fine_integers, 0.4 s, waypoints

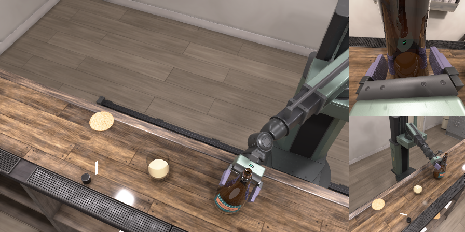R 719 -229 1089, 97 -8 -23, -1 -96 28, 94. Camera 1246 -190 2129, -55 -27 -79, -42 91 -1
71873,-22948,108912,22861,2429,17803,9400

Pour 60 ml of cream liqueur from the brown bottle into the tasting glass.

72578,-23024,108035,23435,2522,17145,9400
